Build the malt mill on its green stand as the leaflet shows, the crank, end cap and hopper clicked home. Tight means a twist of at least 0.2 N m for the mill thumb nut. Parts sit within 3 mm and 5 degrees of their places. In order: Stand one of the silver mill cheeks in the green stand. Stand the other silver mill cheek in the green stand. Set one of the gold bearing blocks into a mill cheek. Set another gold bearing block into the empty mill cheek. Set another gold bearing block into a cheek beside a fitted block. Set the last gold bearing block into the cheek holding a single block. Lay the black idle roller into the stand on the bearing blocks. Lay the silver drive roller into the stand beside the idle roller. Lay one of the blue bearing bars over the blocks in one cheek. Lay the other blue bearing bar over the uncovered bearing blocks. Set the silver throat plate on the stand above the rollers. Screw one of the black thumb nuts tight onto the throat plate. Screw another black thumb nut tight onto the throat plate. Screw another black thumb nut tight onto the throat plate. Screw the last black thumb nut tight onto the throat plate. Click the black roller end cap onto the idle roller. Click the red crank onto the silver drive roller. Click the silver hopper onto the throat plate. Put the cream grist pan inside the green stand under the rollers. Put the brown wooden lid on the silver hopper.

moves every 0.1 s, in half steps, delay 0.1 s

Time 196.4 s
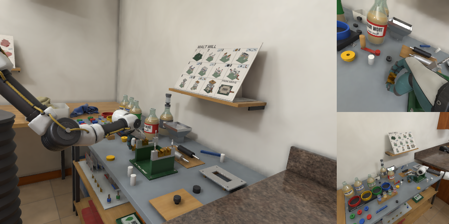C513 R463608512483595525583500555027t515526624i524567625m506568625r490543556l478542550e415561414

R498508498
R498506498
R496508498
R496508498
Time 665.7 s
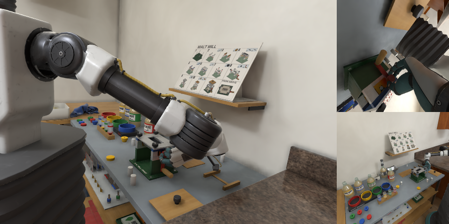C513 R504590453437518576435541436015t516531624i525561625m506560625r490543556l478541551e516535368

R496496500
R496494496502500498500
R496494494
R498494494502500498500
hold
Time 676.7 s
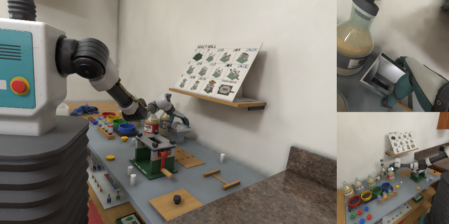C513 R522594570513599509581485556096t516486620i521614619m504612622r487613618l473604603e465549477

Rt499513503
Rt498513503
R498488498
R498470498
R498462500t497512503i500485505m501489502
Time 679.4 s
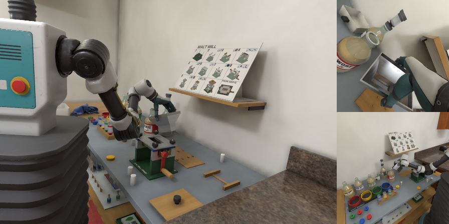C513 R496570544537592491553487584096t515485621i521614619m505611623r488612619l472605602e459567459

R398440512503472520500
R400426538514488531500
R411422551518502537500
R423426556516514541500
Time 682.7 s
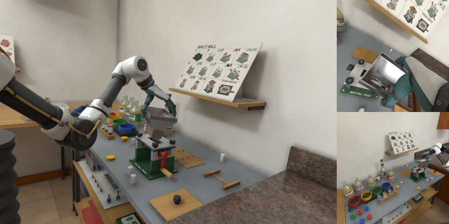C513 R491550463499600508592498539096t516486621i522614619m505611623r488612619l472605602e431555403

hold
hold
hold
hold
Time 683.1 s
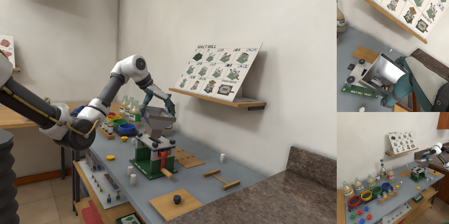C513 R490550463499600508592498539096t516486621i522614619m505611623r488612619l472605602e431554403

R496484528502486492500
R495480558505474484500
R496502574505468480500
R496532566505472480500
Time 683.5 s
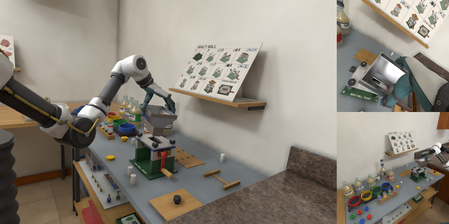C513 R491548470504599510587491549096t516486621i522614619m505611623r488612619l472605602e428553406

R496546540503482488500
R495540514502492494500
R496522500
hold
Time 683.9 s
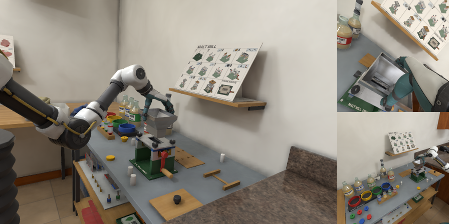C513 R491556478510599511580485558096t516486621i522614619m505611623r488612619l472605602e426555405

hold
hold
R498496498
R498496498
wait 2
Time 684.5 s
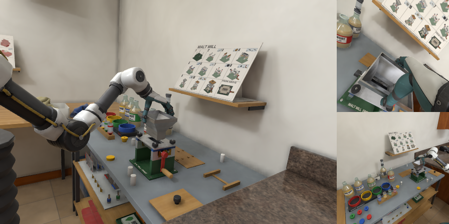C513 R491557477511599511580485558096t516486621i522614619m505611623r488612619l472605602e425556405

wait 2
R502504500498498506500
R508512502497498512500
R508514500497500510500
R502512500
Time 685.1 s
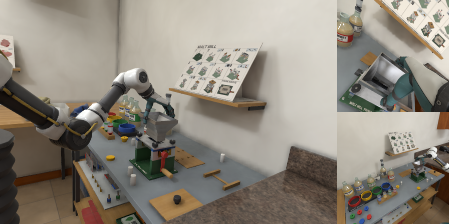C513 R492559478506599510580490559096t516486621i522614619m505611623r488612619l472605602e427555405

R502506498
R504500498
R500498496500500496500
R492498496502500492500
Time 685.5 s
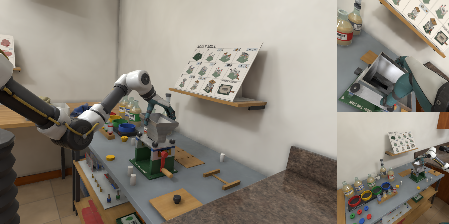C513 R493561477505599510580490559096t517486621i522614619m505611623r488612619l472605602e428555404

R488500497501500488500
R486502497501500488500
R488500499
R492500500
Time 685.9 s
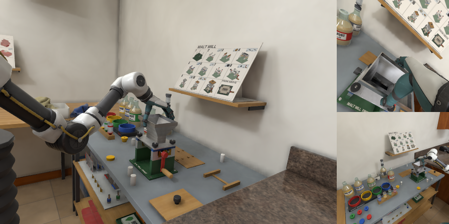C513 R491562477512599510580484559096t517486621i522614619m505611623r488612619l472605602e425558403

hold
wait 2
R496502498t494517503i499478506m501486502r501489503
R496506498t494519503i499477506
R496510498t494520503m501485502
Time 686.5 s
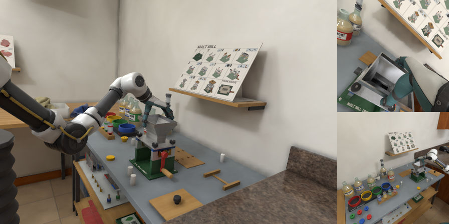C513 R491562477512599510580484558096t516486621i522613619m505611623r488612619l472605602e424558403

R496516498
R498520498
R498524498
R498528498
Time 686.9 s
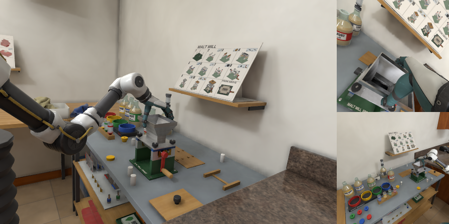C513 R491562477513599511580483558096t515487621i521614619m505611623r488612619l472605602e424558403

R498532500t501527504i499483505m499489501r500494502
R498536500
R498540498
R498544500
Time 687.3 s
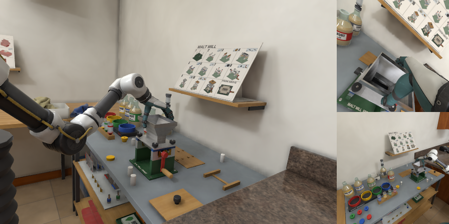C513 R491562477512599511580484558096t516489621i521616618m504613622r488614618l472605602e425558403

R502500504500500500500
R500498502r500492503
hold
R500502502
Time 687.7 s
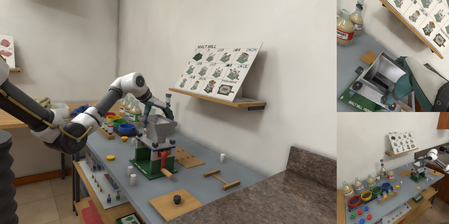C513 R491562477511599510579485559096t517490622i521617618m504614621r487615618l472605602e425558403

hold
hold
R500498500
R500496500t498521503i500482507m500487503r501493502
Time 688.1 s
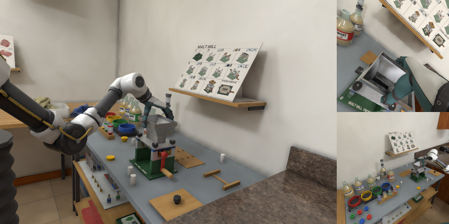C513 R491562477511599511579485559096t517490622i521617618m504614621r487615618l472605602e425558403

R500494500t498519503i500483506m500488503
Rt498518503
Rt498517503i500484506m501489502r500494502
Rt498517503r500495502
Rt498517503i499486505m500490502
R498496500500500498500
Rt498516503m500491501
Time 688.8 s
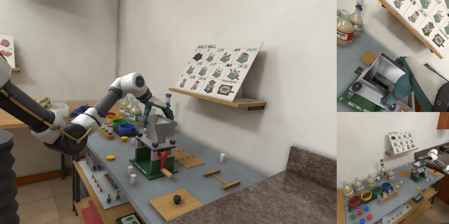C513 R491562477511599511579484559096t517488621i521616618m504613622r487614618l472605602e425558403

hold
Rt499508502i500494503m500496501r500498501
Rt500500501i501500500m500500501r501500500
Rt500498499i500502499m500502499r500502498l500502498
Rt501496498i500504497m500504497r500504497l500504497
R498486498t502495497i500505496m500507494r500504496l501508494
R494466496t498491495i500503497m500505495r500505497
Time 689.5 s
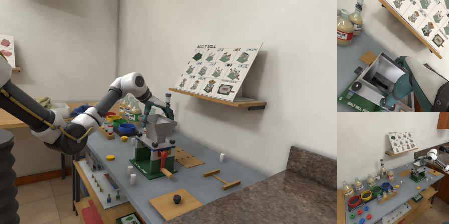C513 R491561477512599511579484559096t518483619i521620616m504618619r487618615l473607600e425558403

R494444492500502500500t497497499i500495503m500498500r500499501l499506496
R495432490t498500500r500497502
R513438473504510508500m500496503
R539462444507524520500t500501500
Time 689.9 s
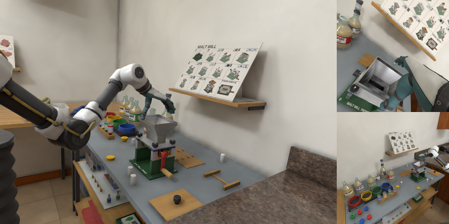C513 R491551475511599511581485557096t516479618i521616618m504616619r488617616l472613596e427554406

R556490423509532526500
R556512421509532526500t500499500
R542520432507528522500t500499500
R527516448505522516500
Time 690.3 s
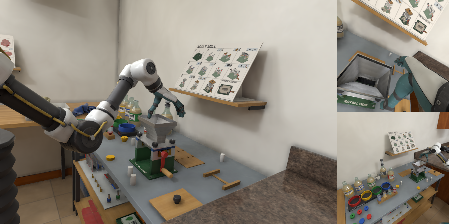C513 R502552461497599517593496538096t515479618i521615619m504616620r488616616l472613596e440555395

R514508467503514510500
R505502486
R500498496
hold
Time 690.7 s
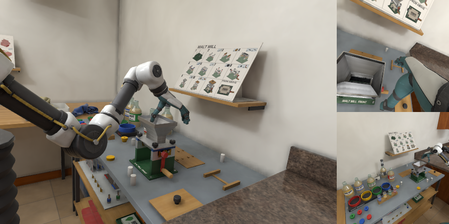C513 R504553457493598518595500532096t515479618i521615619m504616620r488616616l472613596e443555391

hold
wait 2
R498498498
hold
hold
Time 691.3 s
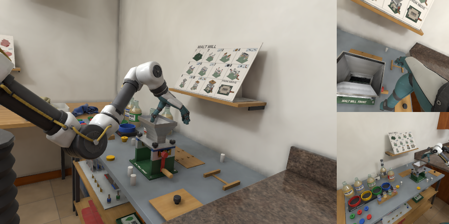C513 R504554456494598518595500532096t515479618i521615619m504616620r488616616l472613596e443555391

R496496498
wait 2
B501500501
B504501504
B508501508
B513502513
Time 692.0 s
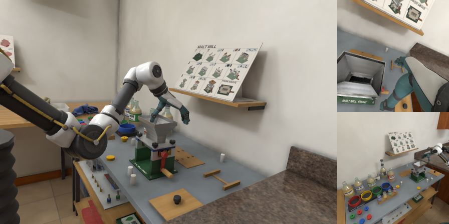C513 R503554458493598518594500533096t515479618i521615619m504616620r488616616l472613596e443555393

B518503517
B523504522
B526505525
B530505529
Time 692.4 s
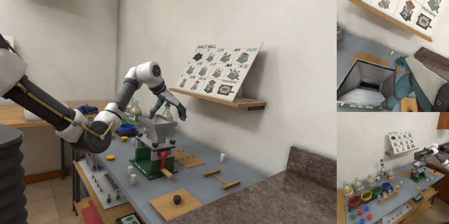C513 R500554475492598518592500538096t515479618i521615619m504616620r488616616l472613596e444555408

B533506533
B537507537
B540508539
B542508541
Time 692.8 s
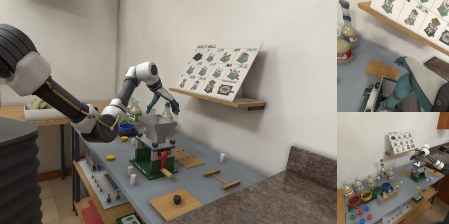C513 R494554499491598517589500546096t515479618i521615619m504616620r488616616l472613596e444555425

B544509543
B546509546
B548509548
B549509548
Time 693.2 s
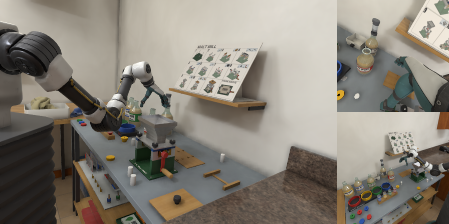C513 R478554540489598515581500558096t515479618i521615619m504616620r488616616l472613596e439555463

B550510548
B550510549
B550510549
B549510549
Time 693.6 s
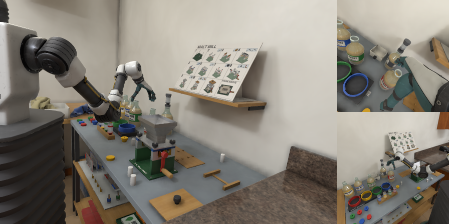C513 R457554578486598513572500570096t515479618i521615619m504616620r488616616l472613596e429555496

B548510547
B547509546
B544508544
B542508542
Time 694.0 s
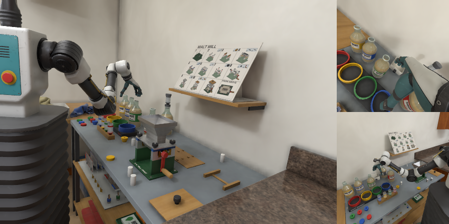C513 R435554607485598512563500578096t515479618i521615619m504616620r488616616l472613596e419555518

B540508539
B537507536
B533506532
B530505529
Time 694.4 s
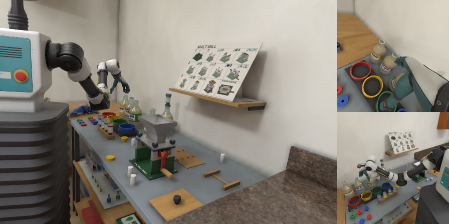C513 R411554632484598510553500585096t515479618i521615619m504616620r488616616l472613596e406556542

B526505525
B522504522
B517503518
B513502513
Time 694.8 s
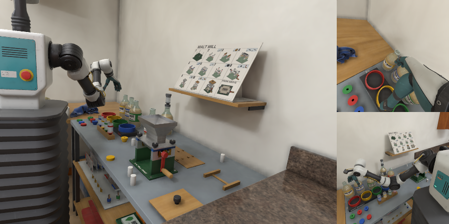C513 R393554647483598509546500589096t515479618i521615619m504616620r488616616l472613596e395556557

B509501508
B504500504
hold
hold
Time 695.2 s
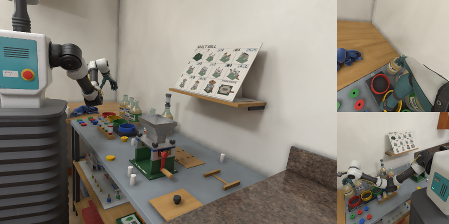C513 R386554652483598508544500590096t515479618i521615619m504616620r488616616l472613596e391556562

hold
hold
R522504507502506498500
R555510511504514496500
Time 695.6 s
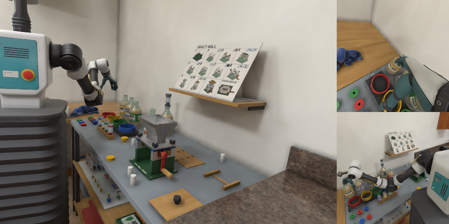C513 R387554651483598508544500590096t515479618i521615619m504616620r488616616l472613596e391555562

R591518515506520496500
R609522516506524494500
R621524513506524492500
R625524509505524490500
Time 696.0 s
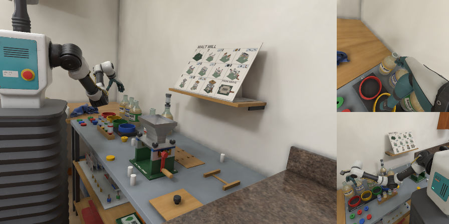C513 R402557655487598513554496584096t515479618i521615619m504616620r488616616l472613596e401555561

R624518503507522488500
R624514501507522488500
R628508497507522488500
R628504493507520488500
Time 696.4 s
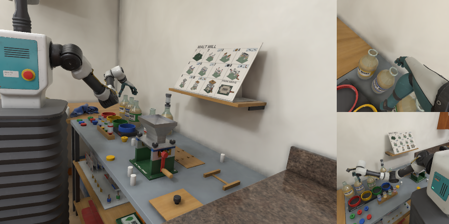C513 R427562657496598518566489575096t515479618i521615619m504616620r488616616l472613596e416553557

R629502487509518485500
R627502483507518486500
R623510477505516490500
R617526472502512494500
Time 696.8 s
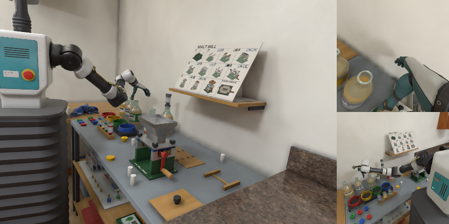C513 R453564655507597522573480565096t515479618i521615619m504616620r488616616l472613596e430548551

R596556465494506502500
R580582458488504509500
R569596448489502517500
R567592444491502519500
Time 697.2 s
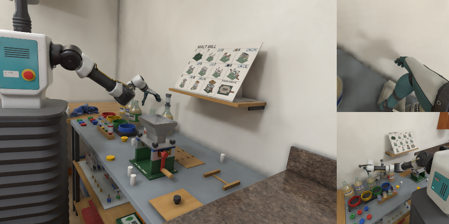C513 R475577648506598517577484561096t515479618i521615619m504616620r488616616l472613596e442543542

R565580442493502518500
R559566445495504518500
R547546451497504514500
R534528464499504510500
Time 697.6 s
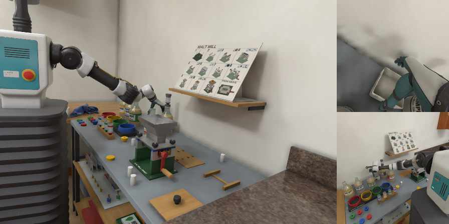C513 R486592638495599513579496561096t515479618i521615619m504616620r488616616l472613596e448540537

R519512479
hold
R498498496
hold
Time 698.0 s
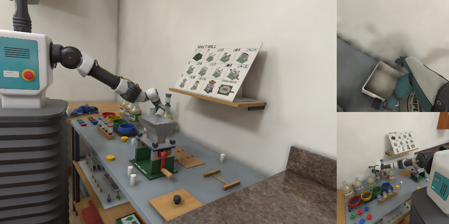C513 R491596634491599513580500559096t515479618i521615619m504616620r488616616l472613596e450538535

hold
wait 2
R494496498
hold
hold
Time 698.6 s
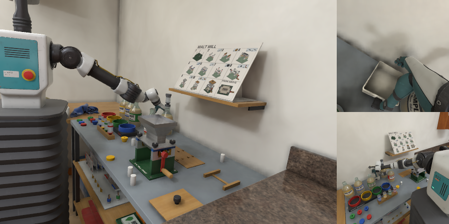C513 R491596634491599513580500559096t515479618i521615619m504616620r488616616l472613596e450538535

hold
R496514498
R496532500
R492540502
R492534504t500504503i500495503m500495503r500495503l500495503
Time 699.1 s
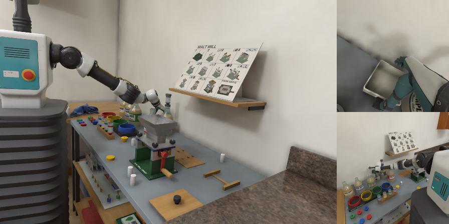C513 R490601634491599513580500559096t515479618i521615619m504616620r488616616l472613596e446542537

R494520502500498500500
Ri500495503m500495503r500495503l500495503
Rt500507503i500495503m500495503r500495503l500495504
Ri500500499m500495502r500496503l500495504
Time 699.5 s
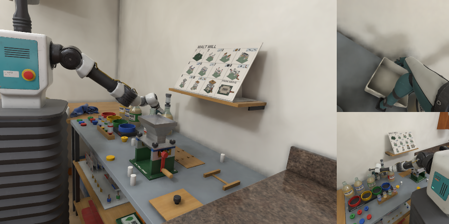C513 R490605635490599512580500560096t515481620i521611621m504611623r488611619l472608599e444544539

Rt500507503m500495502r500495502
Rt500507502i500495502m500498500r500494501l501500500
Rt500519505i500489505m500495501r500497501l500499500
R498500496500502500500t500531505i499484506m500492501l500499501
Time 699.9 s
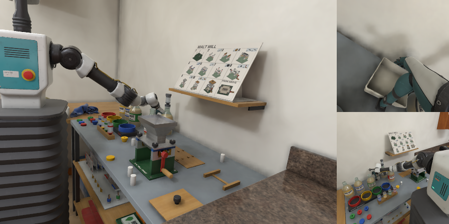C513 R490604635490599512580500560096t516483621i521610621m504608625r488607621l472605602e444544539

Rt500535505i499482505m500491501r500495501
Rm500491501r500495501l500501500
Rm500490501l500499500
Rr501496501l500498501
